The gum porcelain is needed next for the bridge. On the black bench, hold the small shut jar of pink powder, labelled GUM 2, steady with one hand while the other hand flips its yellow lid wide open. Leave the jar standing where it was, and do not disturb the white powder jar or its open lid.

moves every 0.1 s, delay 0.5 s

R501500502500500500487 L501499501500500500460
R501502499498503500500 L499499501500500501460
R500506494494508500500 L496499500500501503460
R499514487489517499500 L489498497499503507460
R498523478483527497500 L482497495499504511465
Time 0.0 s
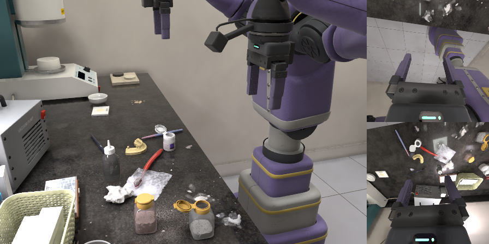C523 R487526436500600500527500404068e504488489 L534545379500600500473500596068e583515357

R497528472478534494500 L478498493499504513500
R497531468476537490500e490518506 L475499493498505515500
R497532467475537486500e490519503 L473499493498505516500
R497532467474536483500e490522501 L473501493498505516500
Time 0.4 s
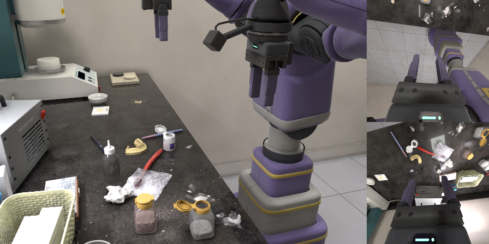C523 R487528433500600494518494402055e504489489 L532545378497600500474499597028e583515357

R497531467474534480500 L474503493497505516500
R498530467474532477500 L475505494497505516500
R498529467475529474500 L475507495497504516500
R499529467475527472500 L476510496497504516500
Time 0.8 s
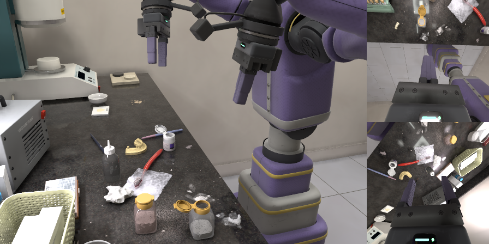C523 R485541420500593463466465412055e500495492 L522545375477597499481496598000e583516357

R499526471476523472500 L481511497497504514500
R500520477478518474500 L486510499497504513500
R500514484483513479500 L491508501497503510500
R501509490489509486500 L495505502498501507500
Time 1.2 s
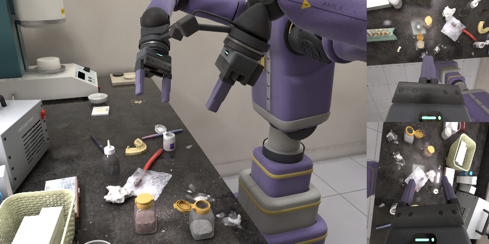C523 R483557402500569428415462463055e495509490 L508548371452588498490497599000e584518357

R501505496494505492500 L498502502499501504500
hold
L501500501
hold
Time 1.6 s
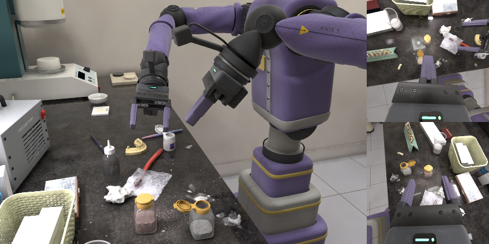C523 R482567391500544410400493497055e494527486 L501552370437578498496500600000e585522357

hold
hold
hold
R504497502 L502498502
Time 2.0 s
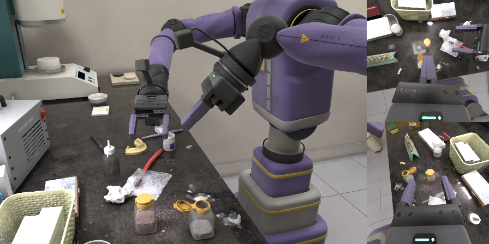C523 R482568390499539408400500501055e494531486 L500553370434575498497500600000e586522357

hold
hold
L501499502
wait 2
R503501501 L501502501
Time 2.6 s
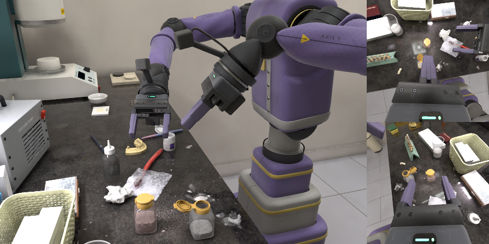C523 R483568390499539408400500502055e494530486 L500553370434575498497500600000e586522357

R503507501e500513499 L501508501e498506499
R502516502e498520499 L501516501e497515499
R501523502e498525499 L501522501e497520499
R501523501e498525498 L501523501e497519499
R502520501e498522498 L501520502e497517499
R503516501e497517498 L501517502500500500500e497516499
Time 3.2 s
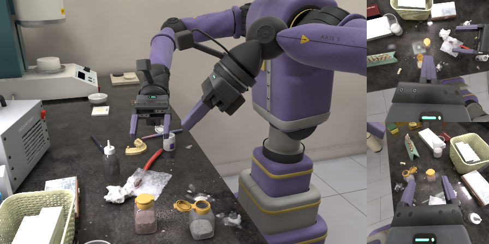C523 R483569390499539408400500501055e494532486 L500555370435576498497500600000e586524357

R503515502e497516498 L501516502e497516499
R502514502e497515498 L501515501e497516499
R502514501e497514498 L501514501e497515499
R503514501e497514497 L501515501e497515499
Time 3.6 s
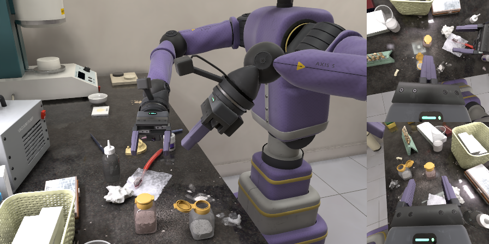C523 R483579390499539408400500501055e493539486 L500564370435576498497500600000e586531357

R503513501e497513498 L501514501e497515499
R503512502e497512498 L501512501e497515499
R504509502e496510499 L501510502e497514499
Re497506499 Le497510499
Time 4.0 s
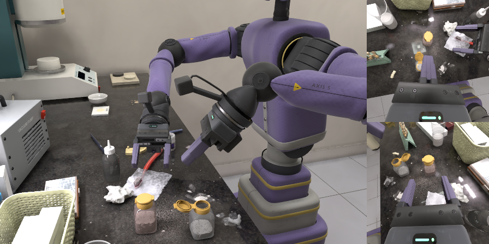C523 R482587390499539408400500501055e492546485 L500572370435576498497500600000e586540357

Le497504499
L501498501e498499499
Le498498499
Le497498499
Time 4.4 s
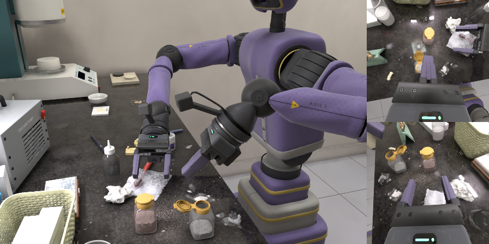C523 R483593390499539408400500501055e490550484 L500578370435576498497500600000e586548357

hold
hold
R501504496 L500501501
R500509489500499500500 L498502501
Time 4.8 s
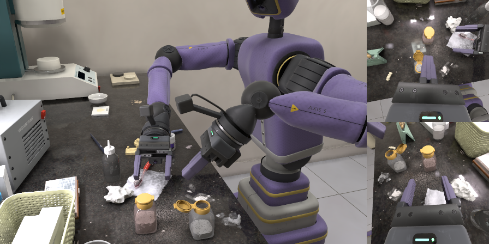C523 R483593390499539408400500501055e490550484 L501578370435576498497500600000e586549357

R499514482500498500500 L495505501
R498516477499498500500 L493508502500501500500
R499514475 L490510502500502501500
R500511475500499500500 L488512501
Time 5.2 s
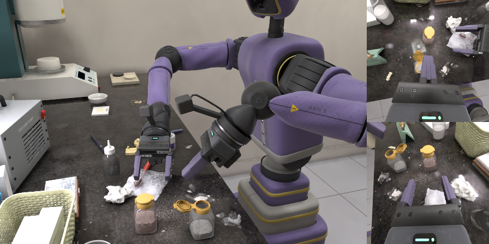C523 R483594389499539408400500501055e490551484 L500579370435576498497500600000e586549357

R501507479500499501500 L488515501500501500500
R502504484500499501500 L489515502500502500500
R502501489 L490513502
R502499494500500500460 L493511502500501500500
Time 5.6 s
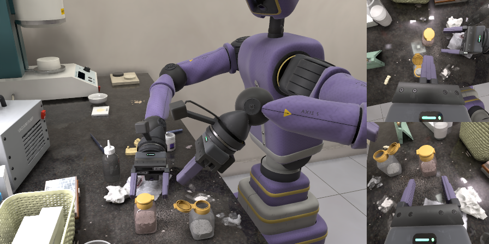C523 R482600379502539408400500498055e495565475 L497582370434575499498500600000e582548356

R502499499500500500460 L496507502500501500500
R502499502499500500460 L498504501
R502498502499500500460
R502498502500500500490
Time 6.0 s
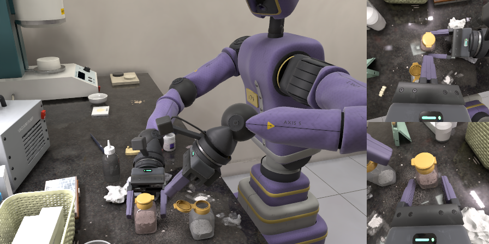C523 R482603370503539408400500496055e501570465 L491589370434575501501500600000e577546355

R502498502500500500490
R502498502500500500490
hold
hold
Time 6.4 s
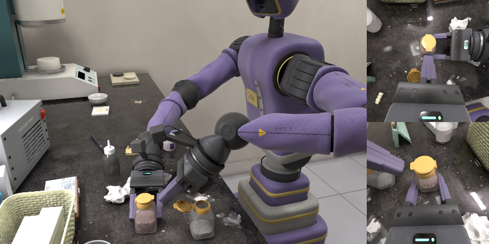C523 R482603370503539408400500496040e502571464 L490592370434575501501500600000e575546355

hold
hold
hold
hold
R502497503
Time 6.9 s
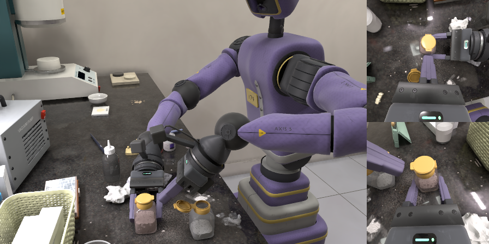C523 R482603369504539408400500496040e502570463 L490591370434575501501500600000e575546355

hold
R501498503
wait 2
L496503502
L492506503500501500500
R502498503 L493505502
L497501501
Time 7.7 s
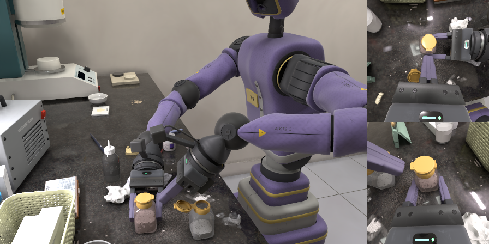C523 R481603370504539408400500496040e502570464 L490591370434575501501500600000e575546355

L499496502
L500493502
L501492502
L500490501
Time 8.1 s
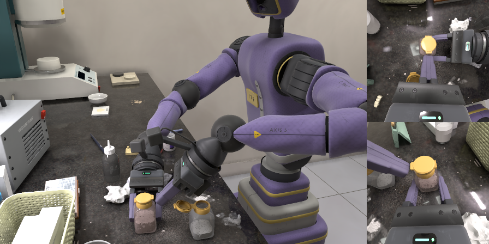C523 R481603370504539408400500496040e502570464 L488593371434575502502500600000e572546355

L498489500
L496490500
L492490499
L489490499
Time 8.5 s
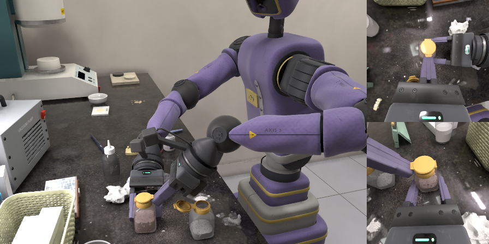C523 R481603370504539408400501496040e502570464 L487592371435576502502499600000e571546355

L487492500
L485494500
L484498500
L484502500e481494505
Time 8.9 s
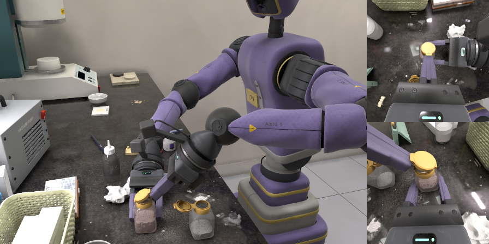C523 R481603370504539408400500496040e502570464 L485589370434575502502499600000e571545355

L483503501
L484503502
L490504502
L496503502
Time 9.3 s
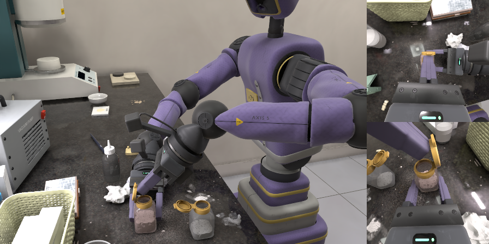C523 R481603370504539408400500496040e502570464 L478585369435576502502499600000e563543356

hold
hold
L501499501
R502498502500500500515 L501498501
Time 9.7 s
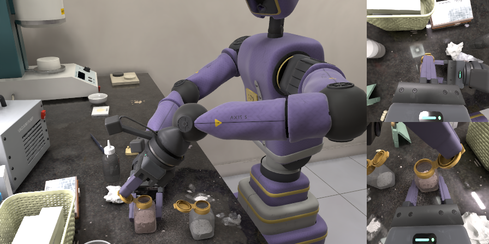C523 R481603370504539408400500496040e502570464 L471587369435576502502499600000e556541357

L502496502
L504492502
L507485501
R502497504 L511480500
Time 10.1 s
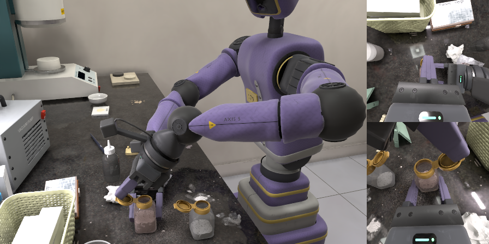C523 R481603370504539408400500496040e502570464 L470588369434575502502499600000e556541357

R502497508 L517477498
R501496513 L522476496500500500540
R501493521 L525477495500500500540
R501490528 L528480494500500500540
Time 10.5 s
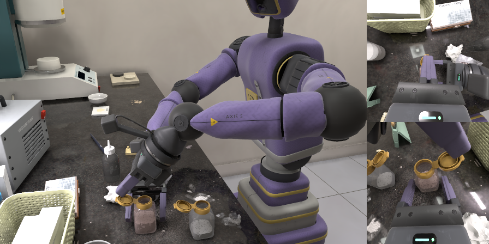C523 R481603370504539408400500496055e502570464 L471586369434575502502500600000e556541357

R501487531 L530483494500500500540
R501484531 L530486494500500500540
R501481528 L526489494500500499536
R501481522 L520492495
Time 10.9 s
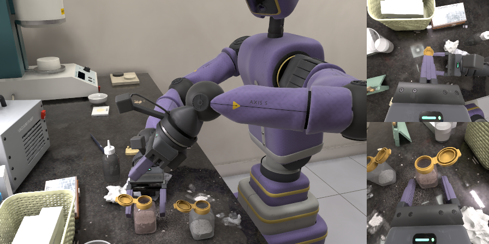C523 R481602375503539408400500496055e498569470 L480575367434575502502500600003e567540356

R501486514 L513495498
R502491508 L508497499
R502495504 L504498500500500500500
L502499501
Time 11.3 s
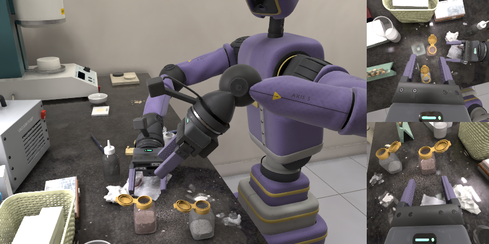C523 R481596387503539408400500497055e491561484 L492568364434575502502500600061e579544356

hold
hold
hold
hold
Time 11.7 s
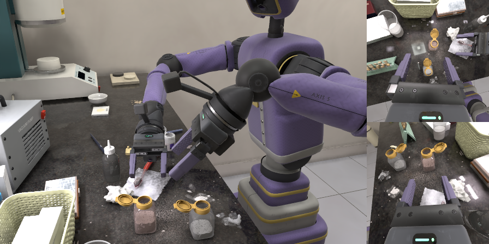C523 R481592391504539408400500496055e490556488 L496567362434575502502500600068e582545356

R501499501
hold
hold
R502499501
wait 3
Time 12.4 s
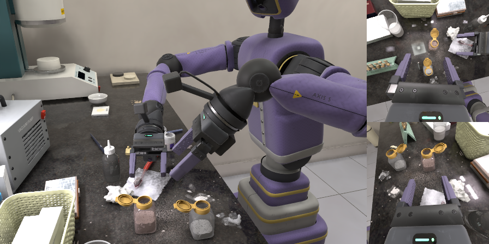C523 R481592391504539408400500496055e490557488 L496567362434575502502500600068e582546356

hold
hold
hold
hold
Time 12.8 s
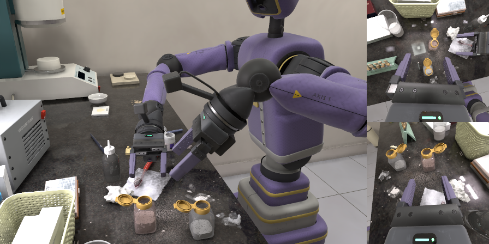C523 R481592391504539408400500496055e490557488 L496567363434575502502500600068e582546356

hold
hold
hold
hold
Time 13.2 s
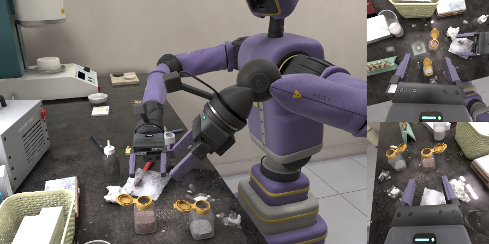C523 R481592391504539408400500496055e490557488 L496567363434575502502500600068e582546356

done
